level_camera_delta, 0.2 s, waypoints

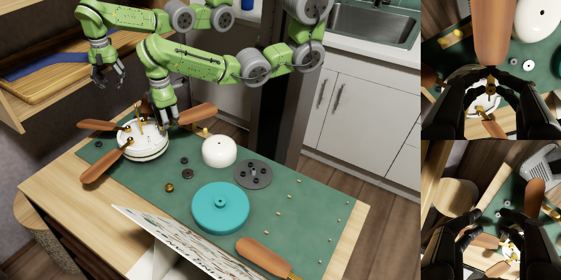R -376 613 949, 0 100 -1, 100 0 0, 31, tips 19 -24 146, 18 23 147, -18 24 146, -18 -23 147. L -158 649 765, 2 100 1, 48 0 -88, 1, tips 19 7 145, 18 -9 146, -18 -16 146, -18 16 146. Base. Camera 786, -2 69 72, 100 3 0

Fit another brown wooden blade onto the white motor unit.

R500500500500500500501t500500500i500500500m500500500r500500500 L475502525501514500500t500488494i500520490m500521491r500478490 B500500500
